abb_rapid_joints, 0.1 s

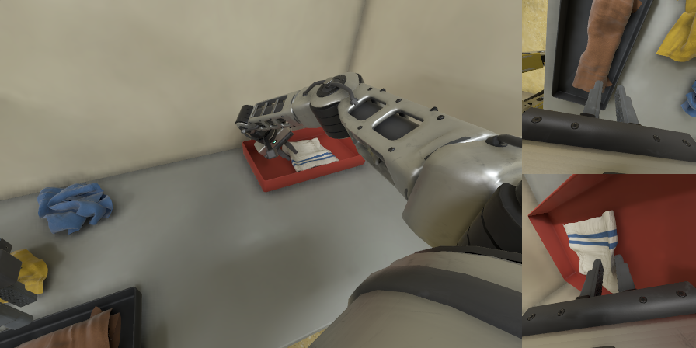R joints 82 30 -122 44 -105 83 -144, 532 -470 36, -17 -65 -74, 19 72 -67, 20. L joints 72 47 -74 115 80 -97 -33, 392 176 131, 0 0 -100, 99 -15 0, 21. Torso joints 416. Base. Head -35 43. Camera 108 -48 494, 60 -42 -68, -58 -81 0
T_ROB_R: MoveAbsJ [82.5,30.3,-122.2,43.5,-104.7,82.8,-143.5], vmax, fine, tool0;
T_ROB_R: g_MoveTo 20.4;
T_ROB_L: MoveAbsJ [72.0,47.4,-74.4,115.4,79.9,-97.1,-32.6], vmax, fine, tool0;
T_ROB_L: g_MoveTo 21.1;
Set_torso [416.1];
Set_base [0.0,0.0,0.0];
Set_head [-35.4,43.0];

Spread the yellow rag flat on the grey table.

T_ROB_R: MoveAbsJ [83.8,29.5,-121.8,44.5,-104.2,85.0,-143.3], vmax, fine, tool0;
Set_head [-35.3,43.1];
